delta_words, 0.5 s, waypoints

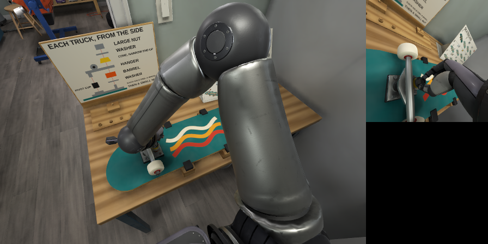R -102 513 310, 0 100 1, 31 -1 95, 5, tips 8 26 104, 14 48 105, 6 38 53, -9 37 47. Base. Head -25 52. Camera 636, 0 79 62, 100 0 0

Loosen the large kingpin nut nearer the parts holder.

R right 1 near 2 ccw 54 close 5t506522492i504481491m500500500r500499500 B500500500
